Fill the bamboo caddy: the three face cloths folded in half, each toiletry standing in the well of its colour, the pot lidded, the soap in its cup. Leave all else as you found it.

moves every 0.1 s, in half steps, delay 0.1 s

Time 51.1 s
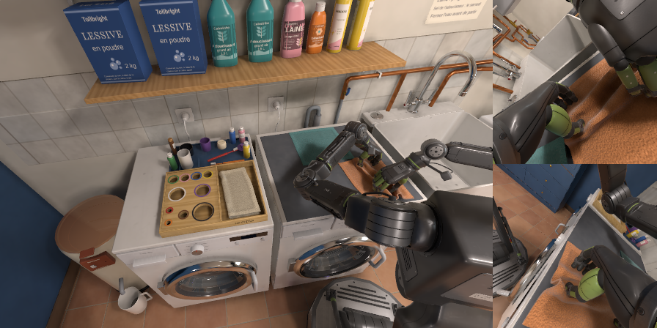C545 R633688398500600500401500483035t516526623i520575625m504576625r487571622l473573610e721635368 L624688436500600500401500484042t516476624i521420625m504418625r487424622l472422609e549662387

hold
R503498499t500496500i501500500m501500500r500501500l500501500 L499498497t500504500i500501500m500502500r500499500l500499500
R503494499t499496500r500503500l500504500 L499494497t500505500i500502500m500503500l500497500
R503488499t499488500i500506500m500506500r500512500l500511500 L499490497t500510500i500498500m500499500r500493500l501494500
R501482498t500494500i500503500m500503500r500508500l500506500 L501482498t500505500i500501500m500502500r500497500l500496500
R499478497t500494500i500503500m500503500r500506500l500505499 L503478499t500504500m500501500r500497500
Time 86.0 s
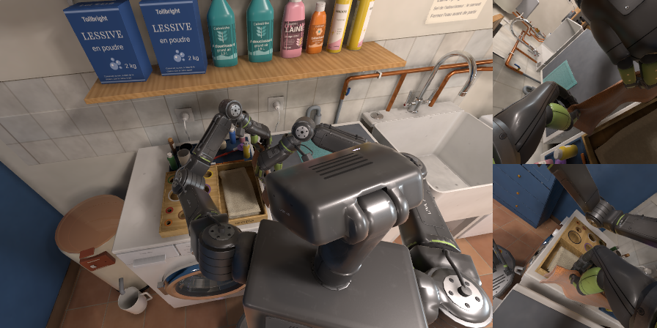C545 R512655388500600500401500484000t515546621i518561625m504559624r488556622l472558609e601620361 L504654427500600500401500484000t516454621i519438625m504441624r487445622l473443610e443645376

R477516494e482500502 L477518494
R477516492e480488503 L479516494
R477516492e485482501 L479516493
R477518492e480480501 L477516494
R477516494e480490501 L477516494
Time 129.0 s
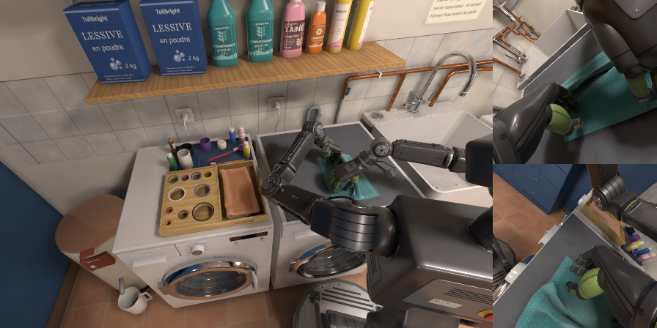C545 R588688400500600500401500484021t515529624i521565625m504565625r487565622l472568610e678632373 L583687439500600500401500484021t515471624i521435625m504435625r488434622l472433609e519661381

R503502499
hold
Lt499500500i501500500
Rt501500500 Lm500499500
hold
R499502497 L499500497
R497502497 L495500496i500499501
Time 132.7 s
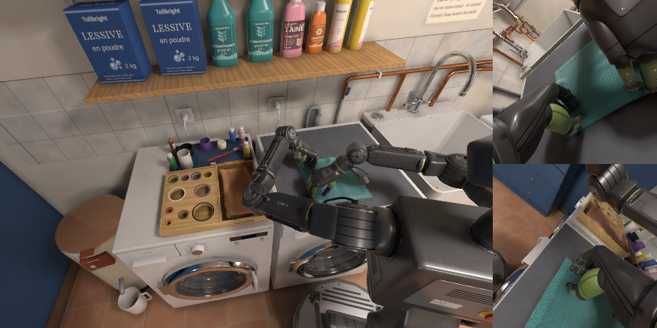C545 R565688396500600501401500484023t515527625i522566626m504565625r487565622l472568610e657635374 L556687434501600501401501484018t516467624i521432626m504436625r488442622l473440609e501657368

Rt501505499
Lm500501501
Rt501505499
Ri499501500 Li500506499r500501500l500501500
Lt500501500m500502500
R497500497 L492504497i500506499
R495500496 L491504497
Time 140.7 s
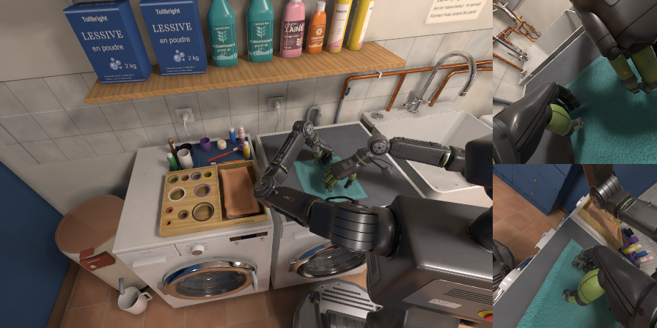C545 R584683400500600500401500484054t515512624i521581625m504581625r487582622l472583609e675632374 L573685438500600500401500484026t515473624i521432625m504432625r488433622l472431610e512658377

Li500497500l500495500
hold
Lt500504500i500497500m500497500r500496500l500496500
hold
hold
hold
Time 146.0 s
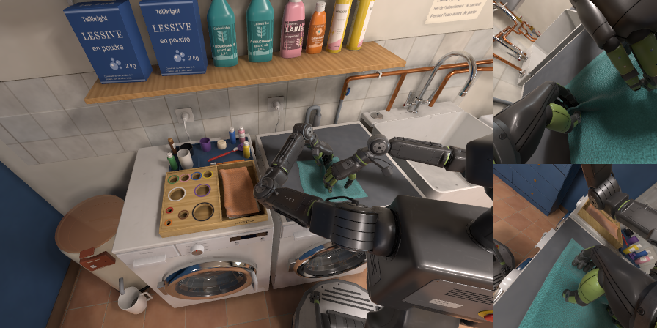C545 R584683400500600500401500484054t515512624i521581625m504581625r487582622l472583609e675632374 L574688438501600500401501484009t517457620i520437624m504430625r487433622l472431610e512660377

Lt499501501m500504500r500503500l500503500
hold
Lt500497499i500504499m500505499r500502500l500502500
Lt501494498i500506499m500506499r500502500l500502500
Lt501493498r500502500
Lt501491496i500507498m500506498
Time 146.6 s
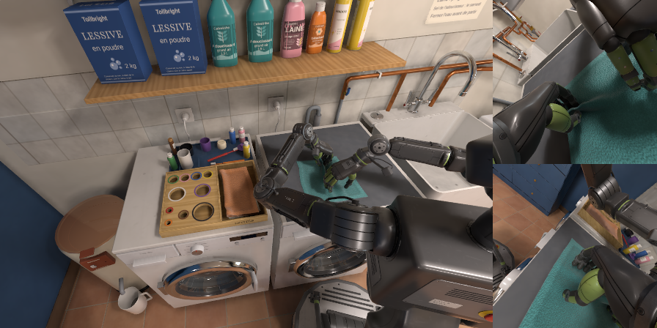C545 R584683400500600500401500484054t515512624i521581625m504581625r487582622l472583609e675632374 L574688438501600500401501484006t516457621i520439624m504433625r488438622l472436610e512660377

Lt501487494i500510497m500506498r500502500l500502500
Lt502485493i500512496m500506498r500502500
Lt502483492i500513495
Lt502481491i500515495m501506499l500501500
Lt503479489i499517494m501506498r500501500
Lm500507498l500501500
Lt502478488i499518493m500508497r500502500l500502500
Lt503478488
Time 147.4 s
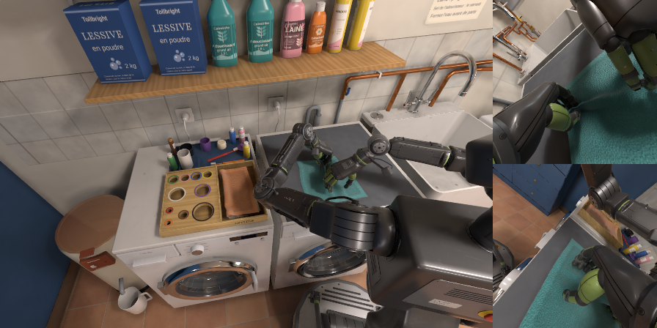C545 R584683400500600500401500484054t515512624i521581625m504581625r487582622l472583609e675632374 L574688438501600500401501484001t516454620i520439624m504438624r488441622l472439610e512660377

L498502499
hold
Li500519493
hold
L499502497r500501500
Lt503477487m500508497l500501500
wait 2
R501498498 L499496496
L499490496
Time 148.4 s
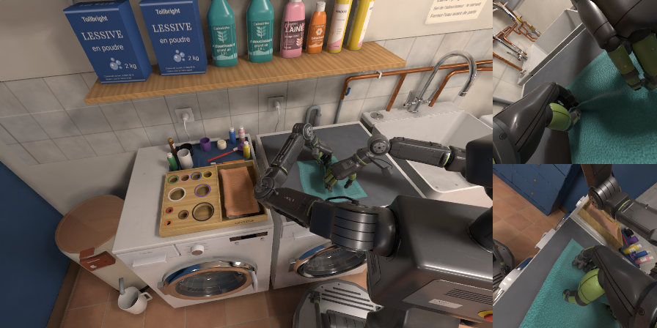C545 R584683400500600500401500484054t515512624i521581625m504581625r487582622l472583609e675632374 L574688438501600500401501484000t517454621i521439625m503440624r488443622l472441610e512659377

R499500497 L499482497i499520493r500501500
R497502497 L501474498m501507498
R499504497 L501474498t502476487l500501500
R499506497 L503478499i497520492r500501500
R499506497 L503484497t501475486m501507497l500502500
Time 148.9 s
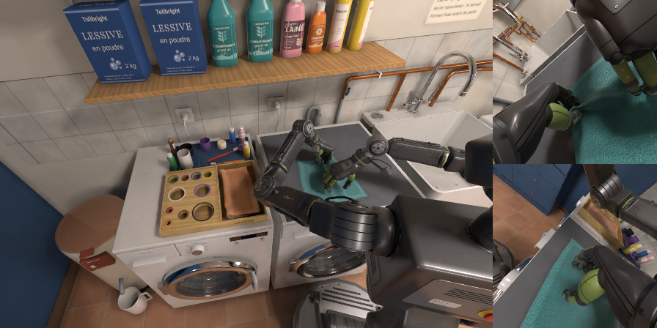C545 R584684400500600500401500484054t515512624i521581625m504581625r487582622l472583609e674633374 L573683438500600500401500484000t518454621i523439625m504442624r488444622l472442610e512657378

R501506498 L503488497r500501500
R501508496 L501492498t502475486i498521492
R501508496
R501510498
R503510499 L501496498
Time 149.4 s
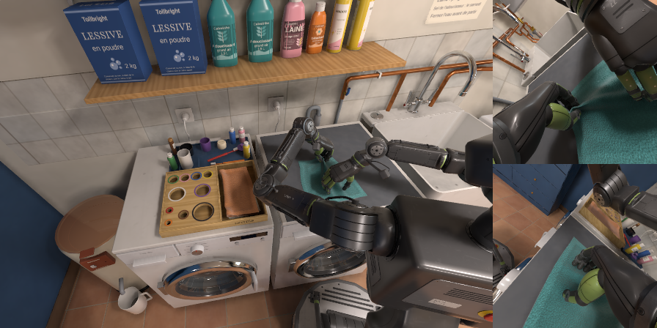C545 R583687400500600500401500484054t515512624i521581625m504581625r487582622l472583609e674634374 L573681438500600500401500484000t517454621i520439626m504442624r488445622l472443610e512657378

R503508497 Lr500501500
R503506499
L503498499
hold
hold
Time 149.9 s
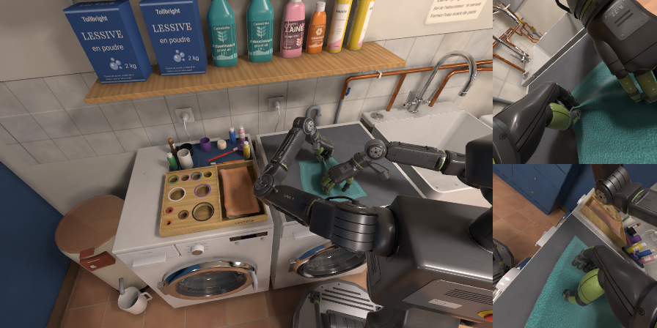C545 R583689400500600500401500484054t515513624i521581625m504581625r487582622l472583609e674635374 L574681438500600500401500484000t517454621i520439626m504442624r488446622l472443610e512657379

hold
Rt500503500i500498500m500499500r500494500l501495500
Rt501508500i500496500m500498500
Rt501511499i499495500m500497500
Rl500498500
Rt501513498i500493499m500495499r500498500l500498500
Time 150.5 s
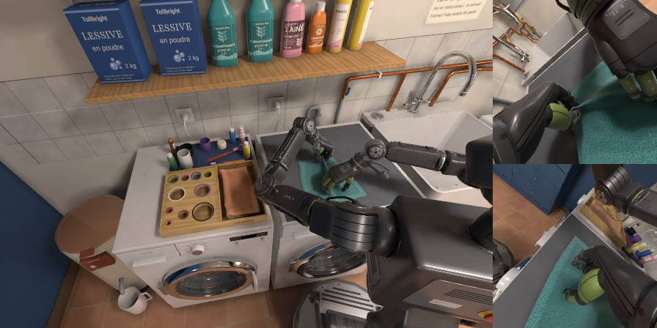C545 R583689400500600500401500484048t515517624i521579625m504581625r487576622l473579609e674635374 L574681438500600500401500484000t517454621i520439626m504442624r488446622l472443610e512657379

Rt500508499r500497500l500497500
Rm500496500r500497500l500497500
Rt500501500r500496500l500496500
Ri500497500r500498500l500498500
Rt500498500i500499500r500501500l500501500
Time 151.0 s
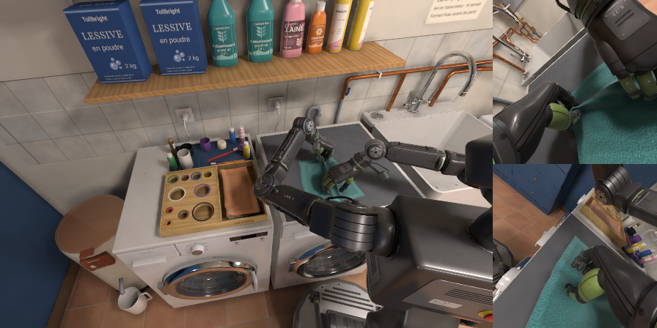C545 R583689400500600500401500484037t516524623i521575625m504577625r487573622l473575609e674635374 L574681438500600500401500484000t517454621i520439626m504442624r488446622l472443610e512657379

Rt500499501i500500501m500499500r500499500l500499500
R503502497t500504500i500498500r500499500l500499500
Rt500509499i500495500m500497500
Rt501513497i500493499m500495499r500499500l500499500
Rt501511498r500499500l500499500
Rt500504499r500498500l500498500
Rt500498501i500497500m500498500r500497500l500497500
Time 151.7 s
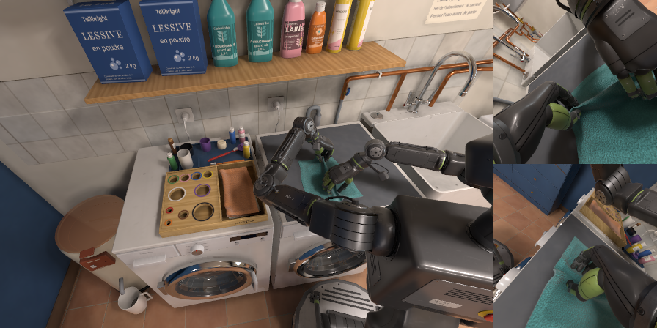C545 R583689400500600500401500484023t516534622i521571625m504573624r487570622l473573609e674635374 L573681438500600500401500484000t517454621i520439626m504442624r488446622l472443610e512657379

Rt499496501i500498500
Rt499495501i500499500r500498500l500498500
Rt499495501
hold
Rt500496501
hold
R503500499t500496501i500500501
R503496499
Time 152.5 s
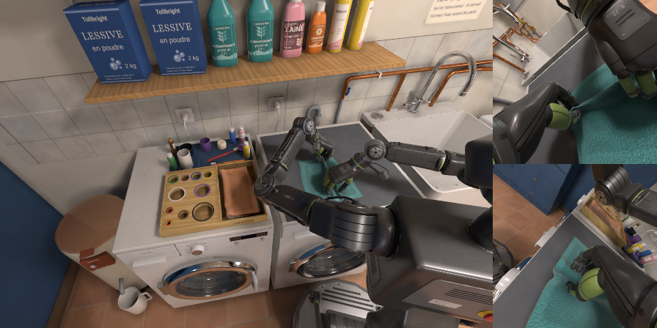C545 R583689400500600500401500484028t516529623i521571625m504573625r487567622l472569609e673635374 L574681438500600500401500484000t517454621i520439626m504442624r488446622l472443610e512657379

R503488497m500500501
R503482497r500499500l500499500
R501478498i500499499
R501482498t500494501i500502500m500501500r500506500l500506500
R501486496t500491501i500505500m500504500r500510500l500510500
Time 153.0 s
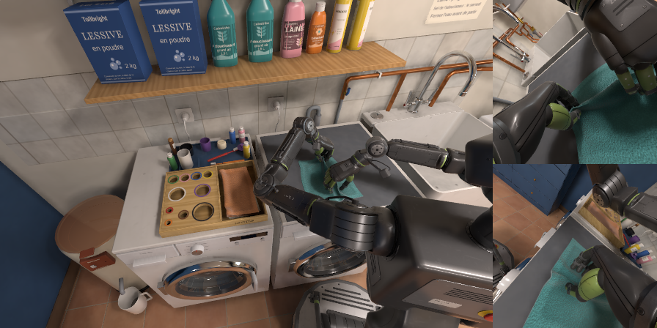C545 R583685400500600500401500484032t515525624i521571625m504573625r487568622l472570609e674633374 L574681438500600500401500484000t517454621i520439626m504442624r488446622l472443610e512657379

Ri500505500
R501494498t500494500i500505500m500504500r500507500l500506500
Rt500495500i500505500m500504500r500505500l500505500
R501496498
Ri500502500
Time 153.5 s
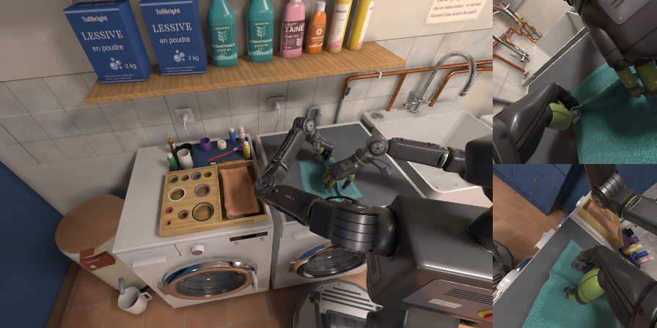C545 R583684400500600500401500484050t515515625i521579626m504579626r487580622l472582609e674633374 L574681438500600500401500484000t517454621i520439626m504442624r488446622l472443610e512657379

hold
hold
Rt500498500i500502500m500502500r500502500l500502500
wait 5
Rt500501500i500499500m500499500r500499500l500499500
R501498498i500500499r500497500l500497500
R498498499t500506499i500497499m500498499
R496500499t500504500i500496500m500496500r500496500l500496500
R499502497t500509499i500495500m500497500
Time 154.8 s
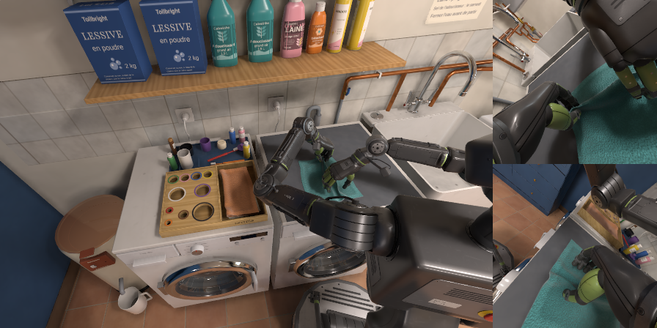C545 R583684400500600500401500484049t515516624i521580625m504580625r487579622l472581609e673633374 L574681438500600500401500484000t517454621i520439626m504442624r488446622l472443610e512657379

R501504498t500501500i500498500
R501504498t500508499i500496500m500498500
R501506498t500497500i500501500m500499500
R503508499i500501500
R503508499
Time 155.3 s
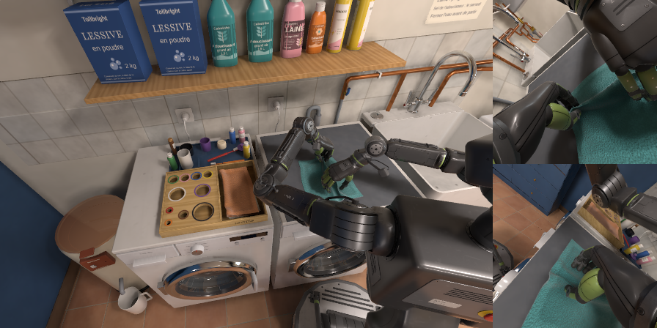C545 R582686400500600500401500484040t515521624i521576625m504576625r487577622l472579609e673634374 L574681438500600500401500484000t517454621i520439626m504442624r488446622l472443610e512657379

R501510498
R501510496
R501508496
R503506497
R503504497
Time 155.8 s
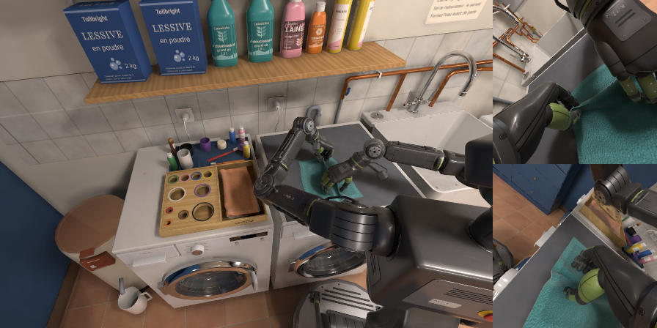C545 R582688401500600500401500484044t515517624i521577625m504576625r487577622l472579609e673636374 L574681438500600500401500484000t517454621i520439626m504442624r488446622l472443610e512657379

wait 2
Rt500503500i500499500m500499500r500495500l500495500
Rt500507500i500497500m500498500
Rt501512499i500495500m500497500
Rm500497499r500498500l500498500
Rt501513497i500493499m500495499r500497500l500497500
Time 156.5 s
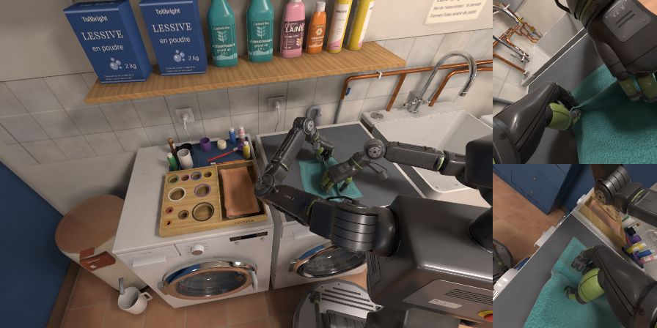C545 R582689401500600500401500484040t515520624i521576625m504576625r487572622l472575609e673636374 L574681438500600500401500484000t517454621i520439626m504442624r488446622l472443610e512657379

Rt501508498m500495499r500496500l500496500
Rt500504499
Rt500499501i500498500m500497500r500497500l501497500
R503502497i500498500
hold
Rt500503500i500496500m500496500r500499500l500499500
Rt500502500r500498500l500499500
Rt500507498i500494499m500495499l500498500
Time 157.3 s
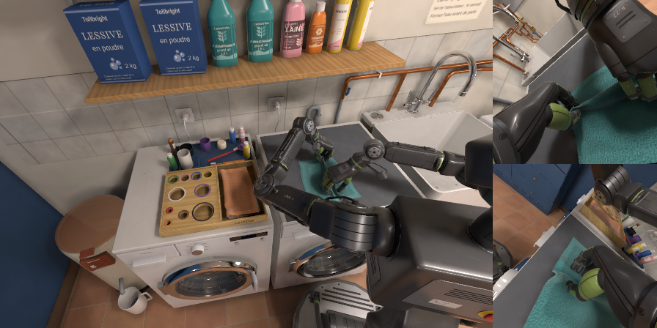C545 R582689400500600500401500484025t516530623i521570625m504571625r487567622l473569609e672636374 L573681438500600500401500484000t517454621i520439626m504442624r488446622l472443610e512657379

Rr500498500l500498500
Rt500503500i500496500m500497500r500498500l500498500
Rt500498501i500499500
Rt500496501l500498500
Rr500498500l500498500
Rt500496501
hold
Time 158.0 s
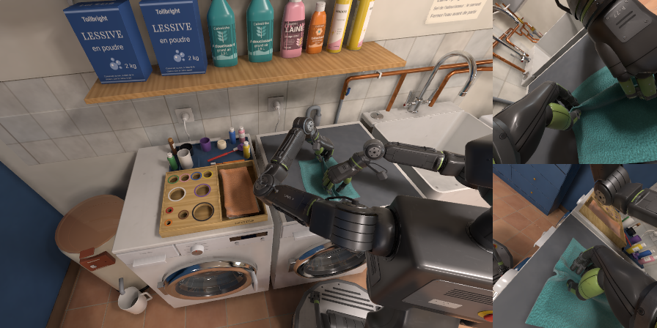C545 R582689400500600500401500484021t515531623i521567625m504567625r487562622l473565609e672636374 L573681438500600500401500484000t517454621i520439626m504442624r488446622l472443610e512657379

hold
Rt500497501i500500501
Rt500496501r500502500l500502500
Rt500497501i500502500m501500500r500501500l500501500
Rt500503500i500499500m500498500
Rt501509498i500496499m500497499r500499500l500499500
Rt501515495i499492498m500495498
Rt502521492i499488497m500493498l500498500
Rr500499500
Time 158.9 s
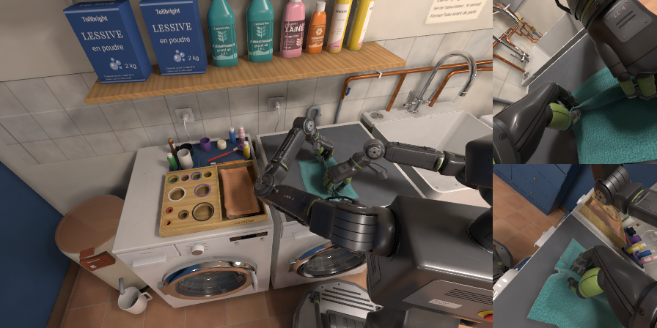C545 R582689400500600500401500484007t516542620i521564624m504564624r487563622l472565609e672636374 L574681438500600500401500484000t517454621i520439626m504442624r488446622l472443610e512657379

Rt502516493i500488497m500494499
Ri500488496m501494498r500498500l500499500
Rt502518492i500486496m501493498r500498500l500498500
R505502498t502517492r500497500
Rt502520490i499485495m500492498l500498500
Rl500498500
Rt503522489i499483494m500491497r500499500
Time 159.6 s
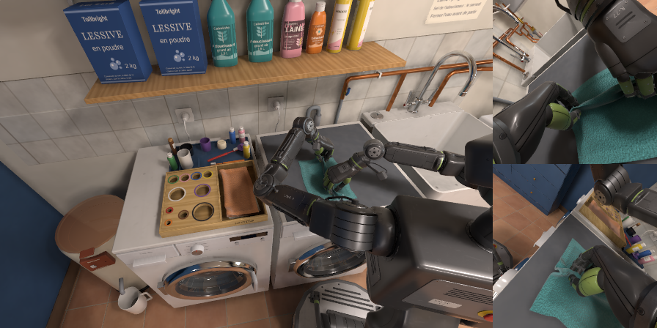C545 R582689400500600500401500484003t516544621i521563625m504561625r487559622l472560609e673636374 L574681438500600500401500484000t517454621i520439626m504442624r488446622l472443610e512657379

Rr500498500
R505504498t503523488i499482494m500490497l500499500
hold
Rt503524487i499481493m501490496l500499500
Rm501490496r500498500l500499500
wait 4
Rl500499500
hold
hold
R505496498 L501490498
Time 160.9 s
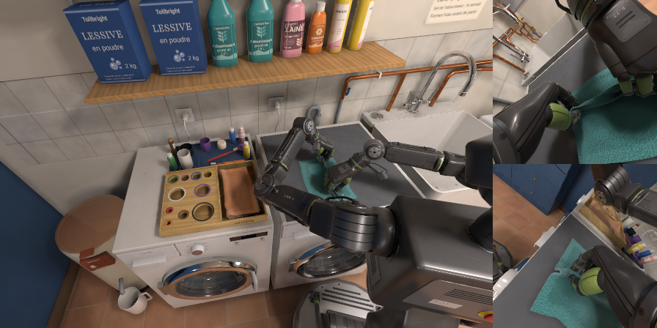C545 R582689400499600500401499484002t516544621i521562625m504561625r487556622l472558609e673636374 L574681438500600500401500484000t517454621i520439626m504442624r488446622l472443610e512657379

R505488498 L501484498
R505476498e501482503 L501476498
R503466497e501474504 L503468499
R501460496 L503462499
R501458496t503525487 L503462499
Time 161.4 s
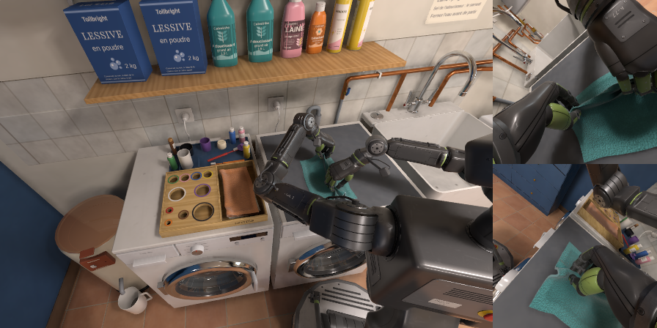C545 R583682400500600500401500484002t516544621i521562625m504561625r487556622l472558609e673631374 L574675438500600500401500484000t517454621i520439626m504442624r488446622l472443610e513655380

R503456497 L502462501
R503458497i499481493m501489496 L503464499
R503458497 L504464499
R503458497 L504464499
R505460498t504526486i500480492r500498499l500499500 L504464499
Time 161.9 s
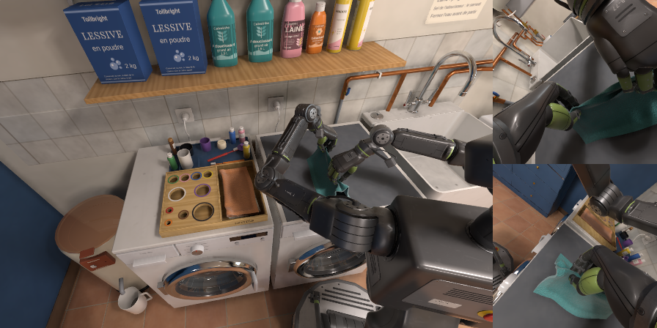C545 R583672400500600500401500484002t516544621i520562625m504561625r487556622l472558609e674627375 L574666439500600500401500484000t517454621i520439626m504442624r488446622l472443610e514652383

R507462498m500489495 L506466500
R509462499 L510468502
R513462498e506476500 L516468502
R519464500e509476499 L521468501e510490508
R523464502 L523468502
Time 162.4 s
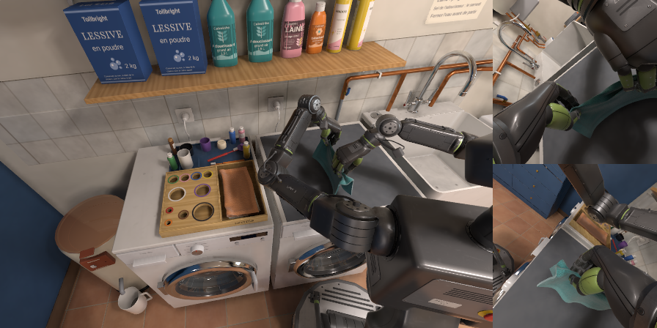C545 R585662401500600500401500484002t515545621i520562625m503561625r487556622l472557609e675622375 L577657439501600500401501484000t517454621i520439626m504442624r488446622l472443610e516648386

R525466501 L525470502499500502500
R528464504 L526468503
R528468504 L526472503
R525472501 L525476502
R521478501 L518482502
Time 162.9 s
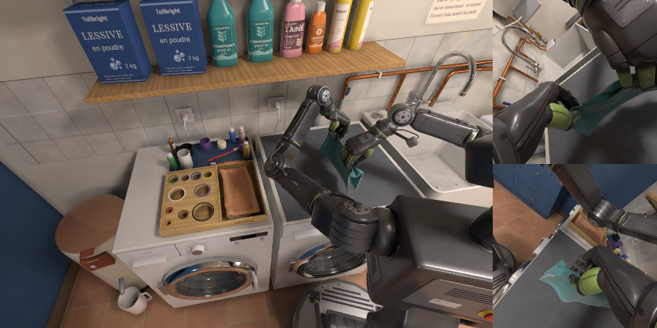C545 R593652402500600500401500484002t515545621i520562625m503561625r487556622l472557609e681617373 L584650441500600500401500484000t517454621i520439626m504442624r488446622l472443610e523643392

R515484501 L515486501
R507492498
R503496497
hold
hold
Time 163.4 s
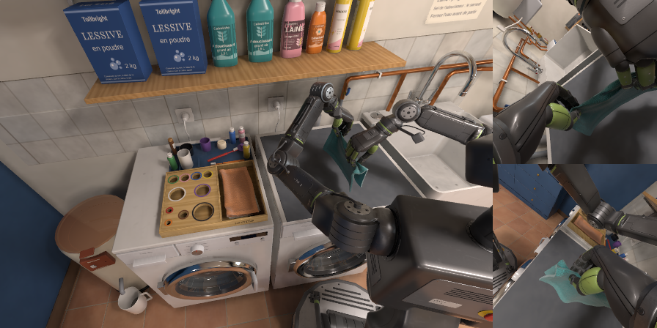C545 R595651403500600500401500484002t515545621i520562625m503561625r487556622l472557609e682616373 L586648441500600500401500484000t517454621i520439626m504442624r488446622l472443610e525642393

hold
hold
hold
hold
hold
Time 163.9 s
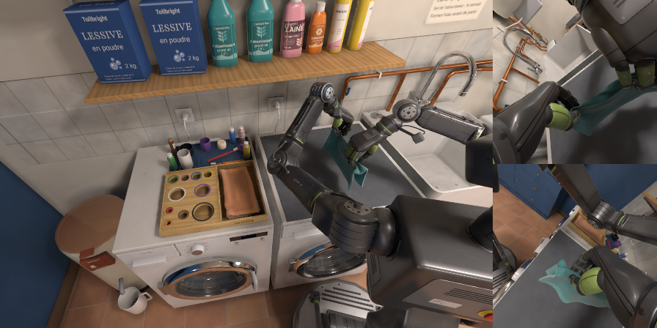C545 R595651403500600500401500484002t515545621i520562625m503561625r487556622l472557609e682616373 L586648441500600500401500484000t517454621i520439626m504442624r488446622l472443610e525642393

hold
hold
hold
hold
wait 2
B499503500
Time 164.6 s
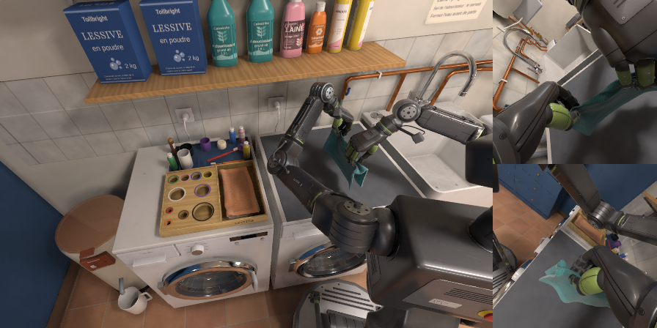C545 R595651403500600500401500484002t515545621i520562625m503561625r487556622l472557609e682616373 L586648441500600500401500484000t517454621i520439626m504442624r488446622l472443610e525642393

B496510500
B491519500
B487529501
B484538501
L492498497 B481545501
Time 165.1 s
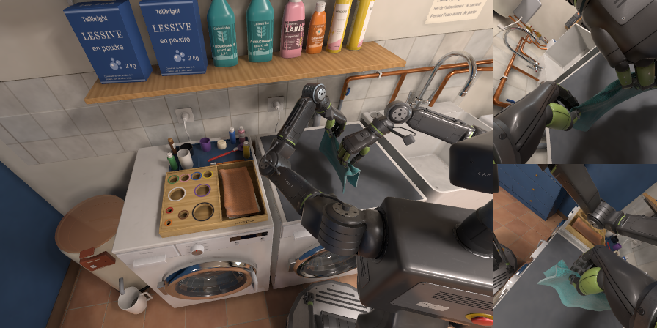C545 R582650400500600500401500484002t515545621i520562625m503561625r487556622l472557609e668616371 L573648439500600500401500484000t517454621i520439626m504442624r488446622l472443610e511642390

B478550501
B477554501
B476556501
B476556501
B477554501
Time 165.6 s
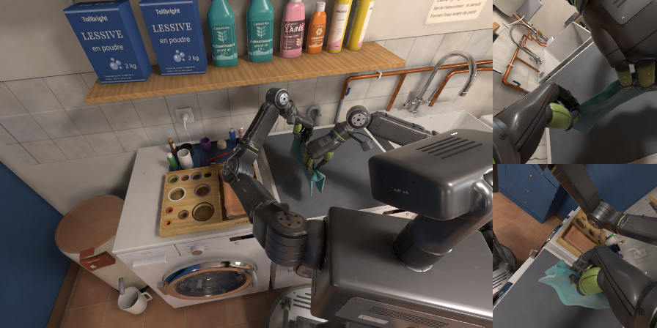C545 R549651395500600500401500483002t515545621i520562625m503561625r487556622l472557609e636616366 L539648433500600500401500483000t517454621i520439626m504442624r488446622l472443610e479642385

B478552501
B480547501
B482541500
B485532500
B489524501
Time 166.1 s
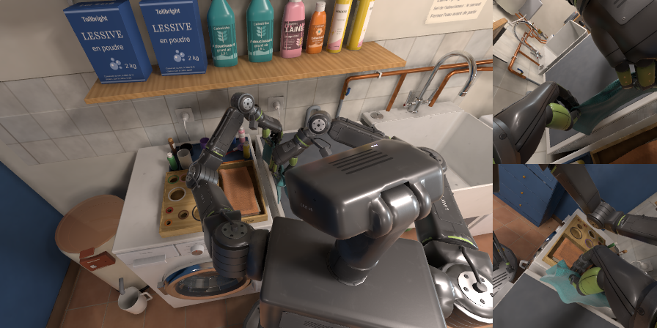C545 R522651390500600500401500483002t515545621i520562625m503561625r487556622l472557609e610616361 L512648429501600500401501483000t517454621i520439626m504442624r488446622l472443610e453642380

B494515501
hold
hold
hold
hold
